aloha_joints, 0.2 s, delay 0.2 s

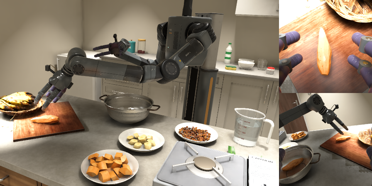R joints -18 28 7 131 -90 43 -134, 538 -83 318, 63 77 -7, 76 -63 -15, 151, tips 22 -87 176, 22 87 176, -22 87 176, -22 -87 176. L joints 53 22 -20 51 -134 67 -119, 907 223 127, 52 -28 -81, -47 -88 0, 86, tips 22 53 176, 22 -52 176, -22 -52 176, -22 52 176. Torso joints 648. Camera 886 1346 516, -36 -89 -30, -93 36 5
[0.919, 0.378, -0.357, 0.889, -2.333, 1.169, -2.075, 0.57, 0.022, 0.053, 0.176, 0.022, -0.052, 0.176, -0.022, -0.052, 0.176, -0.022, 0.052, 0.176, -0.309, 0.495, 0.114, 2.295, -1.577, 0.759, -2.336, 1.00, 0.022, -0.087, 0.176, 0.022, 0.087, 0.176, -0.022, 0.087, 0.176, -0.022, -0.087, 0.176, 0.648]

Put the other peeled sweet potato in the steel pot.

[0.925, 0.341, -0.376, 0.790, -2.367, 1.074, -2.041, 0.43, 0.022, 0.043, 0.176, 0.022, -0.042, 0.176, -0.022, -0.043, 0.176, -0.022, 0.042, 0.176, -0.309, 0.495, 0.113, 2.295, -1.577, 0.759, -2.336, 1.00, 0.022, -0.087, 0.176, 0.022, 0.087, 0.176, -0.022, 0.087, 0.176, -0.022, -0.087, 0.176, 0.648]
